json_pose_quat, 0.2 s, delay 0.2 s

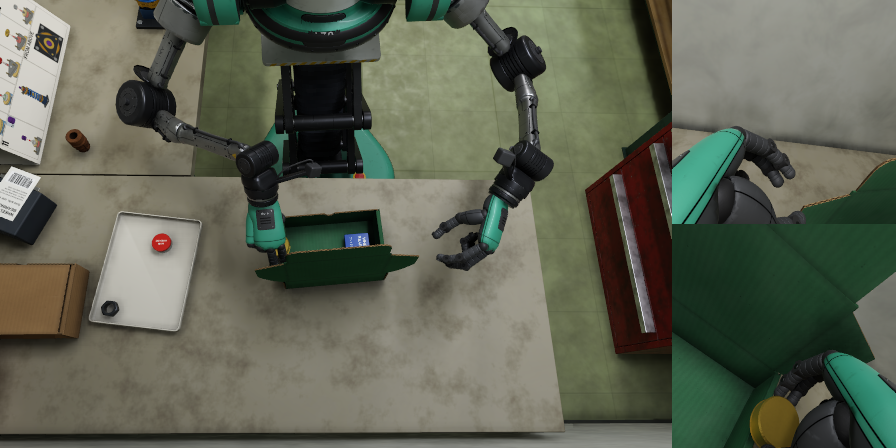R 515 -124 105, 2 0 -100, 100 3 2, 45, tips 15 16 124, 24 75 126, 6 76 125, -10 43 56, -22 42 51. L 575 195 225, 9 -81 -57, -100 -8 -4, 31, tips 15 -24 124, 23 -70 125, 6 -70 125, -10 -40 66, -22 -39 59. Base. Camera 831 -54 1111, -33 5 -94, 8 100 3
{"right": {"position": [0.515, -0.124, 0.105], "rotation": [0.006, 0.697, 0.717, 0.007], "gripper": 0.045, "thumb": [0.015, 0.016, 0.124], "index": [0.024, 0.075, 0.126], "middle": [0.006, 0.076, 0.125], "ring": [-0.010, 0.043, 0.056], "little": [-0.022, 0.042, 0.051]}, "left": {"position": [0.575, 0.195, 0.225], "rotation": [0.299, 0.646, -0.608, 0.353], "gripper": 0.031, "thumb": [0.015, -0.024, 0.124], "index": [0.023, -0.070, 0.125], "middle": [0.006, -0.070, 0.125], "ring": [-0.010, -0.040, 0.066], "little": [-0.022, -0.039, 0.059]}, "base": [0.000, 0.000, 0.000]}

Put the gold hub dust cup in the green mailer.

{"right": {"position": [0.512, -0.030, 0.095], "rotation": [0.006, 0.697, 0.717, 0.008], "gripper": 0.030, "thumb": [0.016, 0.031, 0.122], "index": [0.023, 0.068, 0.125], "middle": [0.006, 0.068, 0.123], "ring": [-0.010, 0.043, 0.055], "little": [-0.021, 0.041, 0.052]}, "left": {"thumb": [0.015, -0.023, 0.124], "index": [0.024, -0.070, 0.126], "middle": [0.006, -0.070, 0.126], "little": [-0.021, -0.039, 0.059]}}
